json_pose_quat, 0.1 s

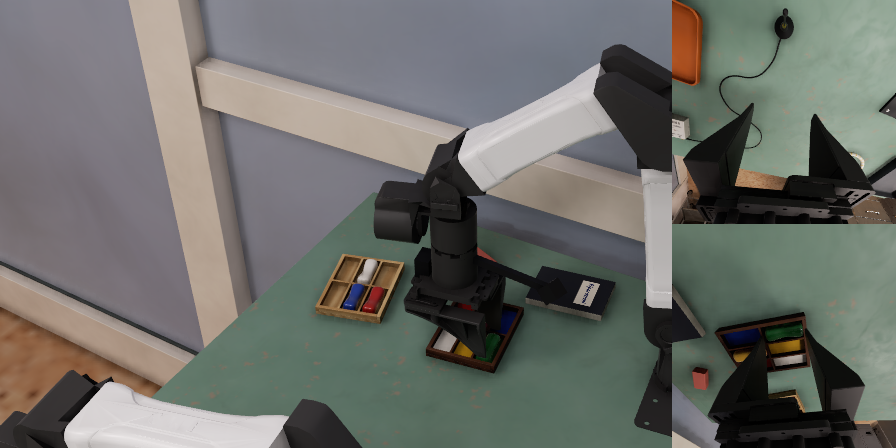R 296 -250 33, 0 0 -100, -3 100 0, 53. L 398 296 114, -5 0 -100, -3 100 0, 75. Camera -78 725 1002, 41 -69 -60, -89 -45 -9
{"right": {"position": [0.296, -0.250, 0.033], "rotation": [0.000, -0.014, 1.000, 0.001], "gripper": 0.053}, "left": {"position": [0.398, 0.296, 0.114], "rotation": [0.025, 0.013, -1.000, 0.001], "gripper": 0.075}}

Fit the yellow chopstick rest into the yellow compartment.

{"right": {"position": [0.303, -0.261, 0.044], "rotation": [0.003, -0.015, 1.000, 0.002]}}
